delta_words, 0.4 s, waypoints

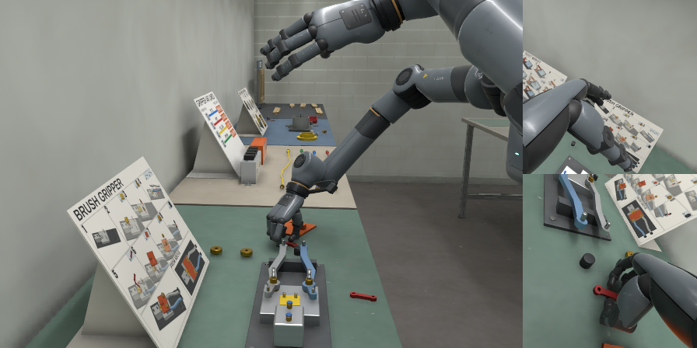R 66 505 1289, 1 100 1, -72 1 -69, 10, tips 17 28 108, 26 64 109, 6 44 75, -13 41 66. L 61 5 851, -48 55 68, 80 -4 60, 96, tips 17 13 122, 29 -106 123, 6 -107 125, -18 -107 121. Base. Camera 505, 0 23 97, 100 0 0

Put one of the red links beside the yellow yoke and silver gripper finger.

R right 1 down 1 tipaway 0 close 7t500505500i500494500m500500499r500500500 L right 0 B500500500
